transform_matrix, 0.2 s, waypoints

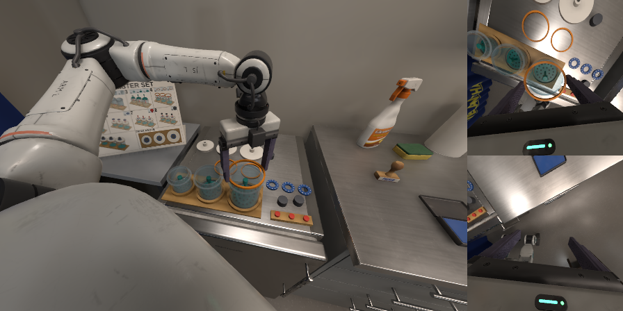R 400 -300 245, 0 0 -100, -11 -99 0, 128. L 391 223 144, 0 0 -100, 88 -48 0, 109. Base. Head 40 42. Camera 134 54 479, 57 48 -67, 64 -76 0
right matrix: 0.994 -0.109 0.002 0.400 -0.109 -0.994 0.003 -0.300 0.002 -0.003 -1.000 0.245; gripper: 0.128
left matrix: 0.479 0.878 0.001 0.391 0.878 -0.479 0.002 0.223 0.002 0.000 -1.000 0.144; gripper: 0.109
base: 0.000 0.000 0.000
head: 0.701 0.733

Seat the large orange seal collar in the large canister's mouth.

right matrix: 0.994 -0.109 0.002 0.400 -0.109 -0.994 0.003 -0.301 0.001 -0.003 -1.000 0.245
left matrix: 0.474 0.880 -0.004 0.392 0.880 -0.474 -0.004 0.224 -0.005 -0.002 -1.000 0.134; gripper: 0.104
base: 0.000 0.000 -0.001
head: 0.683 0.733
